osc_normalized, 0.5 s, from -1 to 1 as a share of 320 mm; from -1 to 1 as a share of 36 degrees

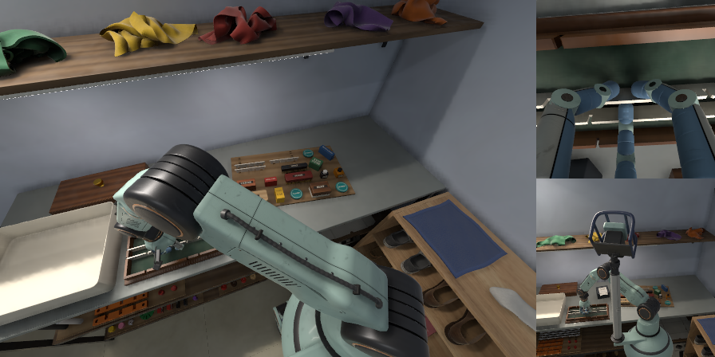R 373 449 41, 6 1 -100, 56 83 5, 17, tips 0 -17 147, 14 8 147, -15 9 147. Base. Head -19 53. Camera 39 187 765, 57 -19 -80, -32 -95 0

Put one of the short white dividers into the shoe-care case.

[0.094, -0.107, 0.226, 0.007, 0.002, -0.172, 0.70, 0.000, 0.000, 0.000, 0.000, 0.000, 0.000, 0.000, 0.000, 0.000, 0.000, 0.000, 0.000, 0.000, 0.000]
